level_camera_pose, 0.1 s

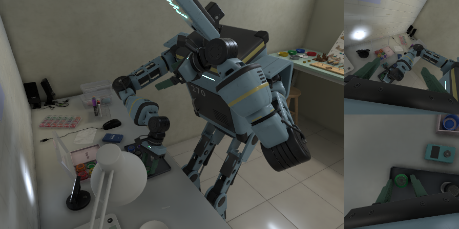R -100 735 793, -24 94 -26, -75 -1 66, 47. L -12 284 741, -70 52 48, 41 -25 88, 110. Base. Camera 763, 0 50 86, 100 -1 0
R475684448476594474425499566047 L497571435430552548541475588110 B500500500

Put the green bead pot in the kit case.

R475684448476593474425499566047
